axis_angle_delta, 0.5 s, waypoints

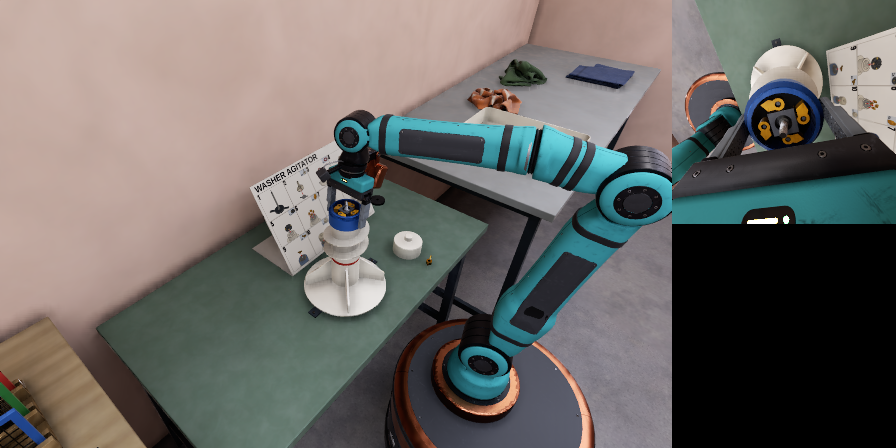R 477 106 274, 2 14 -99, 99 -13 0, 95. Base. Camera 28 799 921, 44 -63 -64, -82 -57 0

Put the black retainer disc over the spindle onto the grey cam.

position: -0.1 -0.2 2.3; rotation: -0.29 0.75 0.59 0.4; gripper: 10.5
base: 0.0 0.0 0.0
